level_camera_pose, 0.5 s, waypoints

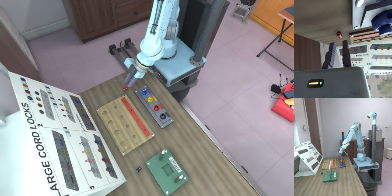R -54 652 486, -49 81 -32, 54 0 -84, 19. Base. Camera 695, 3 85 53, 100 -4 0
R486663371451581468554500416019 B500500500

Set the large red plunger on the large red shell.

R485670371451582469554500416019
